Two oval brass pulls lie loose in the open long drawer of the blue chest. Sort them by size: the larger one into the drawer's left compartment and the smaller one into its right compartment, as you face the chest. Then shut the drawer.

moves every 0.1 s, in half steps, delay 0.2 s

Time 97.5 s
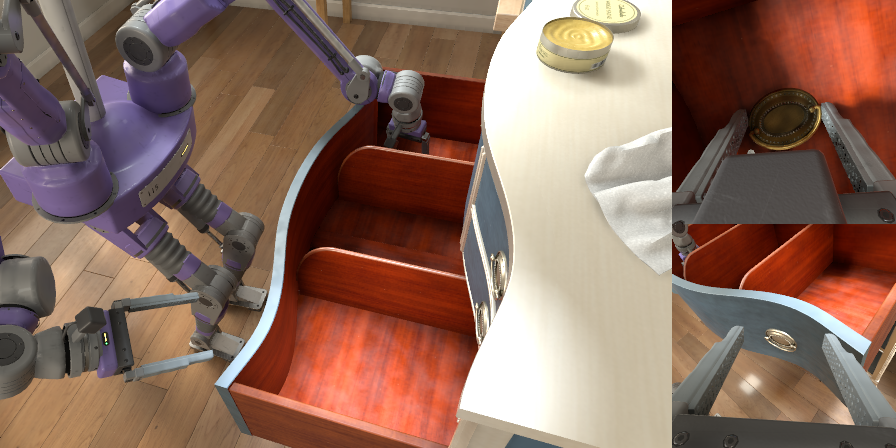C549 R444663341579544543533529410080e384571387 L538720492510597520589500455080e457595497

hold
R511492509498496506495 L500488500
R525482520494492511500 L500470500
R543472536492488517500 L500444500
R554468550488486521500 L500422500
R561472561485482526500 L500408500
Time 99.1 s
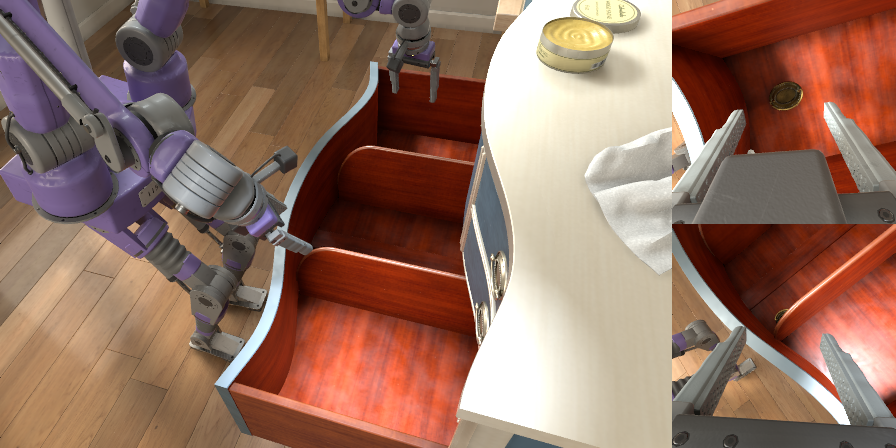C549 R479653381529587540552521417075e387560417 L538668492510597520589500455080e437572502

R536534554476480521500
R528544545475482519500 L500500500
R523552539475482519500
R515560530475480519500
R510566523474480517500
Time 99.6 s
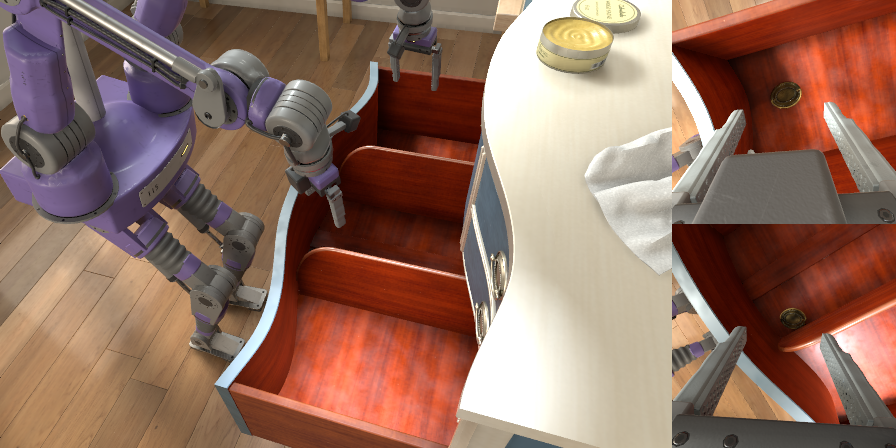C549 R490663398503598520564513424075e398565418 L538663492510597520589500455080e435571502

R504574514472480516500
R501580508472480516500
R494586501472482516500
R491590495472482513500
R487592490473482512500
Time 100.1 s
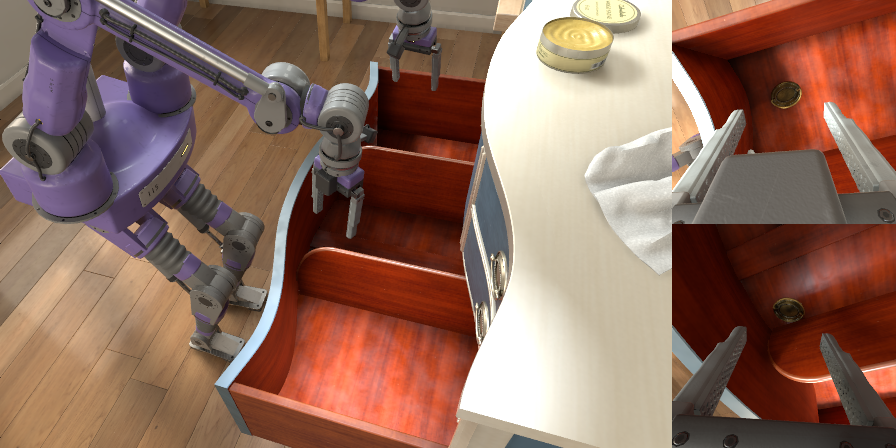C549 R492682403486599494575506434075e412573421 L538663492510597520589500455080e435571503

R486586489474482510500
R486568489481488508500
R490546490488492506500
R497522495493496502500
R498506499
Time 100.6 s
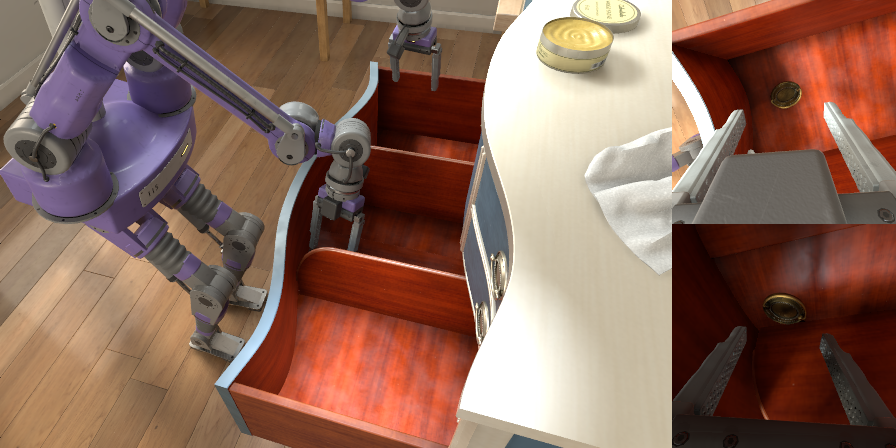C549 R488703400480593470583500445075e423583423 L538663492510597520589500455080e435571502

hold
hold
R497514495
R491528488
R488546483502502501500
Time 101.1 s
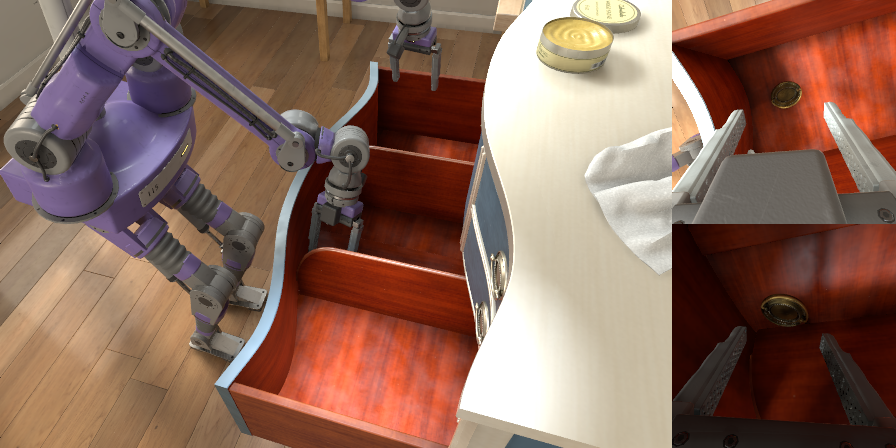C549 R488705399480593468584500446075e424584423 L538663492510597520589500455080e435571502

R488556483
R491552485
R495538493
R498524499
R500518500
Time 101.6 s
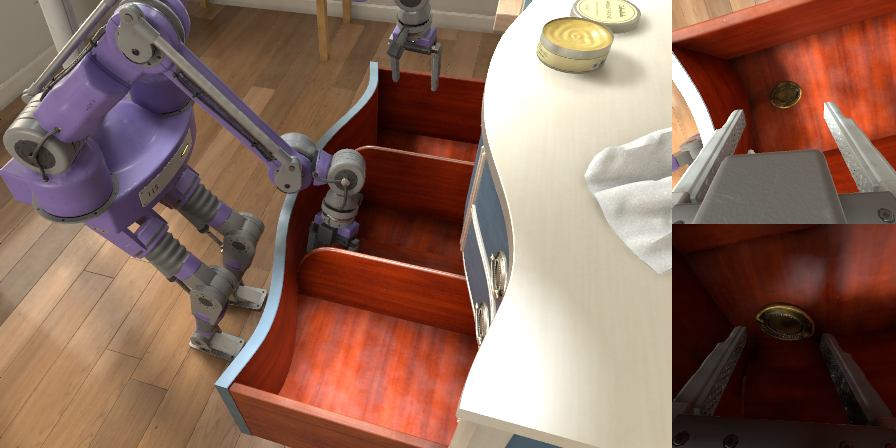C549 R485717396479593469584501445075e430590421 L538663492510597520589500455080e435571503

hold
hold
R500504500500500500496
hold
hold
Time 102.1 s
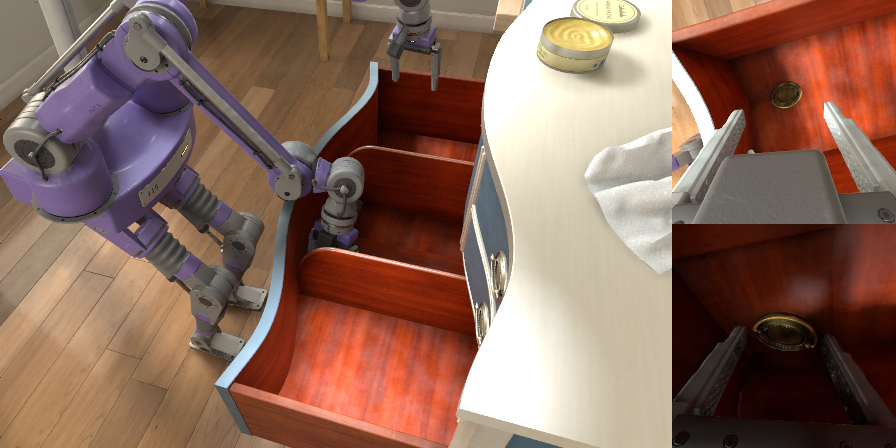C549 R485720396479593469584500445075e430591421 L538663492510597520589500455080e435571502

R500504500500500500496
hold
R500504500502500501496
hold
R500504500500500500496
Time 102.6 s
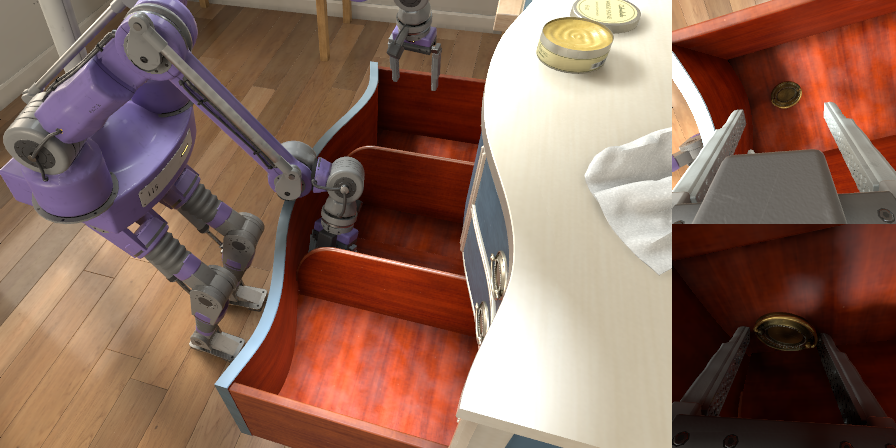C549 R485720396479593469584500445068e430591421 L538663492510597520589500455080e435571502

hold
R498504499502502501496
hold
hold
R498500499
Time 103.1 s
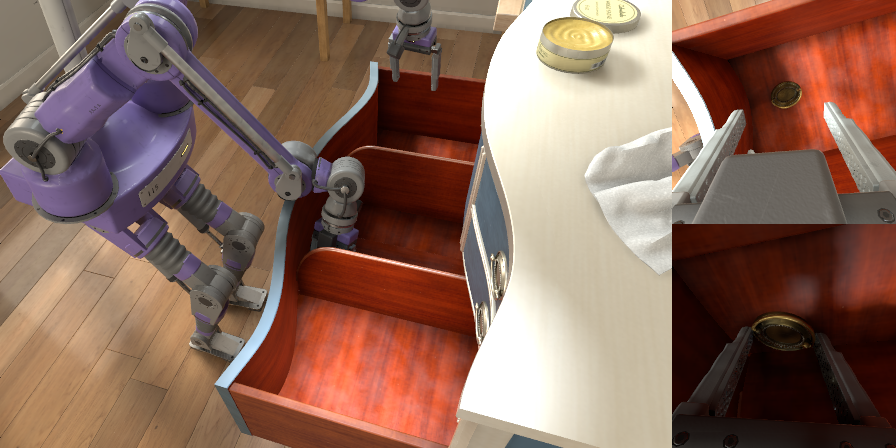C549 R485720396479593469583500445062e430592421 L538663492510597520589500455080e435571502

R500488500
R502474501
R502462504
R502462504
R502468504
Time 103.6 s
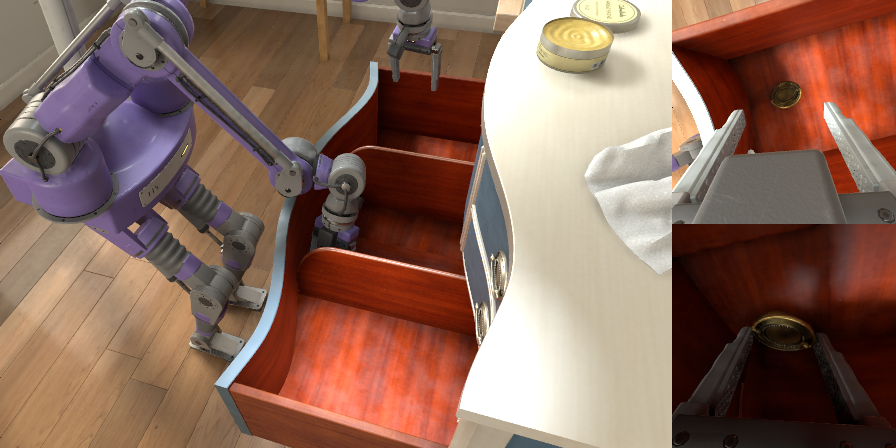C549 R485715396479593469583501444062e428589421 L538663492510597520589500455080e435571502

R503480502
hold
R500498500
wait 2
R505482504
R513460510
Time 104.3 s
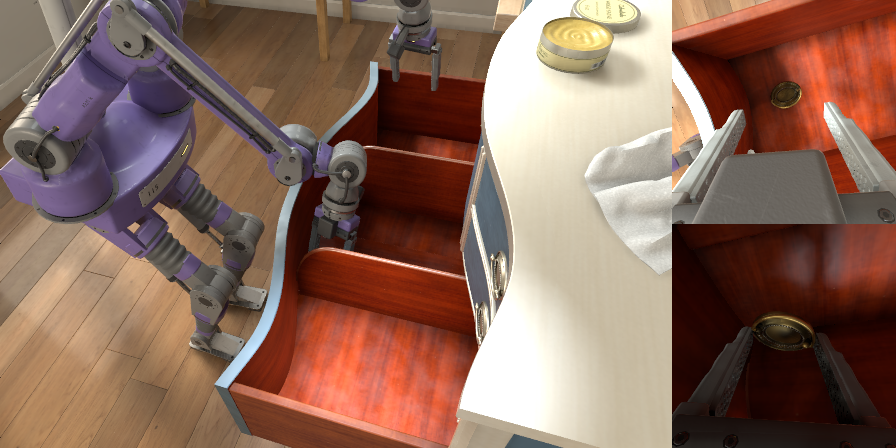C549 R486710396479593469583501444062e426586422 L538663492510597520589500455080e435571502

R519434518
R524412519
R528398517
R530394511
R529392495
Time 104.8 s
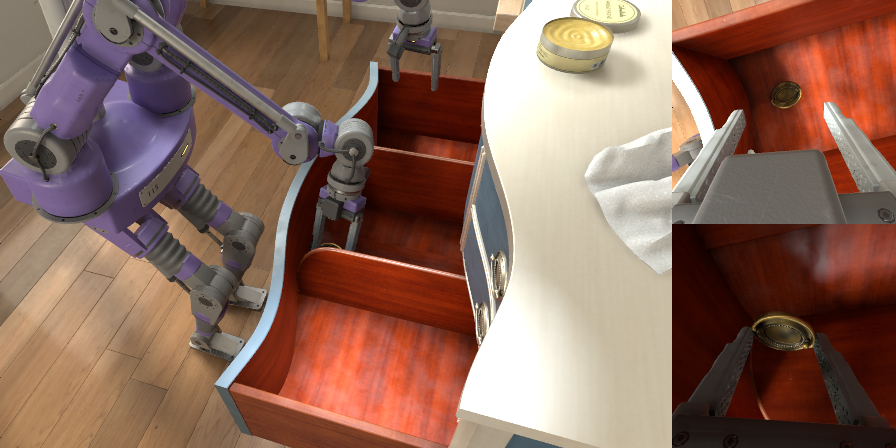C549 R490695400478593469583501444062e419579424 L538663492510597520589500455080e435571502

R526396477
R518412448
R509434421
R499468400
R492496390
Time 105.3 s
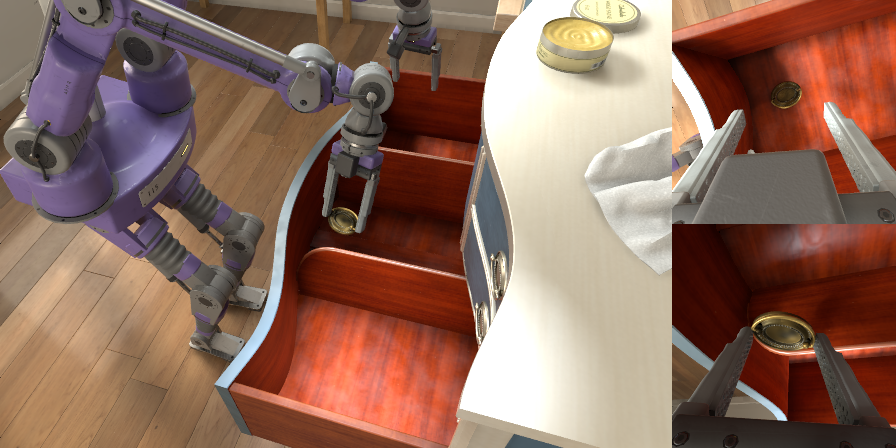C549 R497669394479593470583501444062e413574422 L538663492510597520589500455080e435571502

R489516387
R490528390
R493542395
R497554401
R502568410
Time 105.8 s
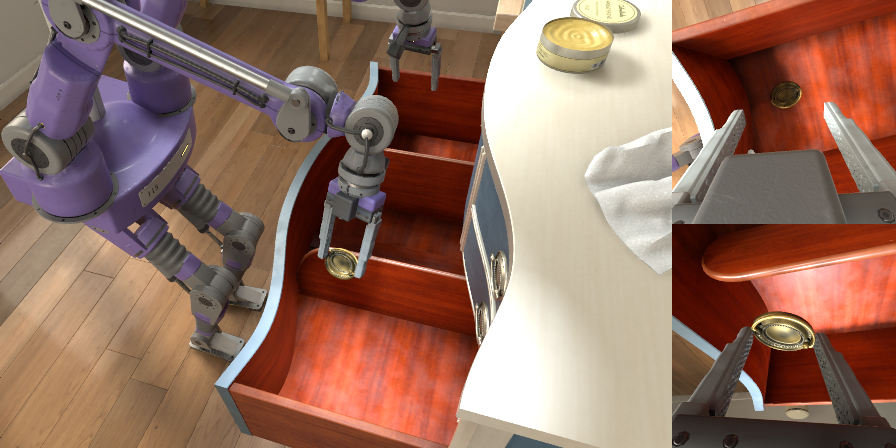C549 R495669368479593470583501444062e415576414 L538663492510597520589500455080e435571503

R505578420
R509588431
R511594440
R514598447
R513600451
